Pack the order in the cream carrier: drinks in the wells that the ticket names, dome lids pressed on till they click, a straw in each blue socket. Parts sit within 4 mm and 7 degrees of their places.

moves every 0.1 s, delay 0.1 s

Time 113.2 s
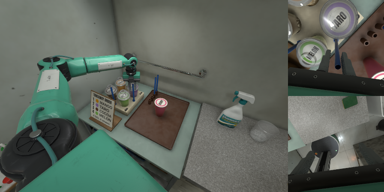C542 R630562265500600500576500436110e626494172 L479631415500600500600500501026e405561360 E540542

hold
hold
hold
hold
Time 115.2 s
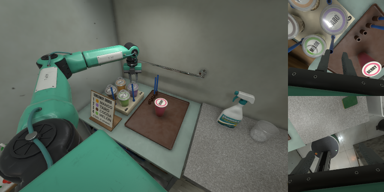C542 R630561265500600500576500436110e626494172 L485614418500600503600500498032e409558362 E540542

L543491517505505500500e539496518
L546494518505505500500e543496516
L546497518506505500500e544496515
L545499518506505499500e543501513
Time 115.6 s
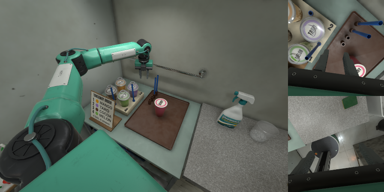C542 R630562265500600500576500436110e625494172 L504612426500599510600501490036e426557369 E540542

L540500517505505499500e541502510
L533505514505504499500
L522507510
L511506506502501499500
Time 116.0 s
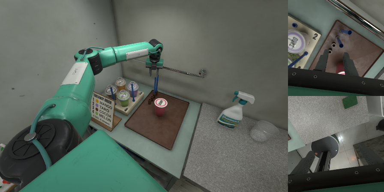C542 R630562264500600500576500436110e625494172 L519614433502599517599500485036e440558372 E540542

L504503502
hold
L499499499
hold
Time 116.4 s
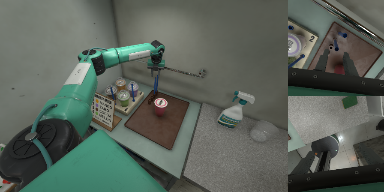C542 R630562264500600500576500436110e625494172 L520615434503598517599500484036e441558373 E540542

L500500499
L500504499
L500510500
L501518502
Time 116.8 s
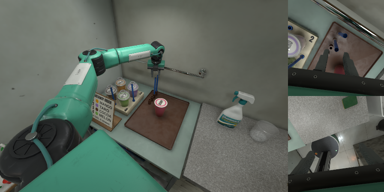C542 R630562264500600500576500436110e625494172 L520618434503598517599500484036e441559373 E540542

L501524503
L501523503
L500519502
L499514501500500500500
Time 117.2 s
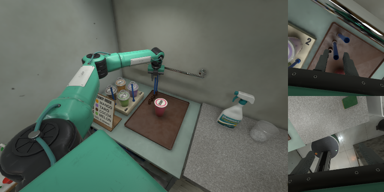C542 R630562264500600500576500436110e625494172 L521628436503598517599500484036e443563373 E540542

L499509500
L500504499
L500501499
hold
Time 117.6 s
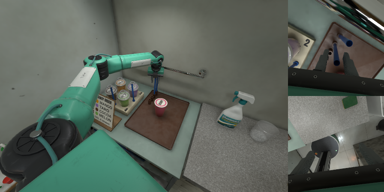C542 R630562264500600500576500436110e625494172 L521631436503598517599500484036e444565373 E540542

L500498499500500500474
hold
hold
L499499499500500500497
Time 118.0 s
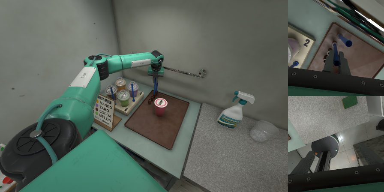C542 R630562264500600500576500436110e625494172 L521631436503599517599500484011e444565373 E540542

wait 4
L500491499
L500482499
L499473498
L499468498
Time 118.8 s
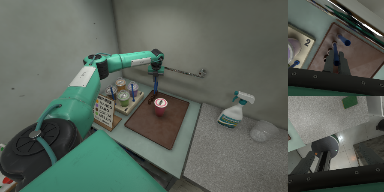C542 R630562264500600500576500436110e625494171 L521626436503599517599500484011e444562373 E540542

L497467499
L492471501
L482474506
L471476509
